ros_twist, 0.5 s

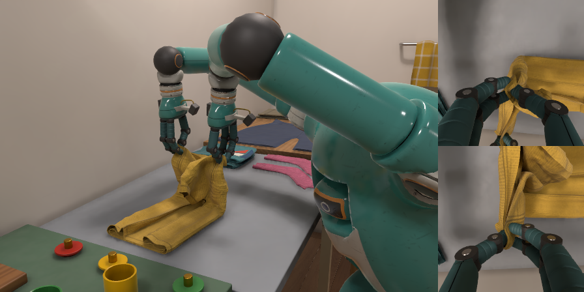R 448 -298 152, -8 -7 -99, 68 72 -10, 0, tips 0 -9 146, 12 4 146, -12 5 146. L 349 -190 154, 1 -19 -98, 69 71 -14, 0, tips 0 7 144, 12 -8 146, -12 -6 147. Base. Camera 511 697 425, -17 -95 -26, -98 18 -1

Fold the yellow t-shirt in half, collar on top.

right_twist: {linear: {x: 0.069, y: 0.071, z: 0.005}, angular: {x: -0.08, y: 0.07, z: 0.00}}
right_gripper: {position: 0.000}
right_thumb: {thumb_x: 0.000, thumb_y: 0.000, thumb_z: 0.000}
right_index: {index_x: 0.000, index_y: 0.000, index_z: 0.000}
right_middle: {middle_x: 0.000, middle_y: 0.000, middle_z: 0.000}
left_twist: {linear: {x: 0.069, y: 0.072, z: 0.005}, angular: {x: -0.07, y: 0.08, z: 0.00}}
left_gripper: {position: 0.000}
left_thumb: {thumb_x: 0.000, thumb_y: 0.000, thumb_z: 0.000}
left_index: {index_x: 0.000, index_y: 0.000, index_z: 0.000}
left_middle: {middle_x: 0.000, middle_y: 0.000, middle_z: 0.000}
cmd_vel: {linear: {x: 0.000, y: 0.000}, angular: {z: 0.000}}
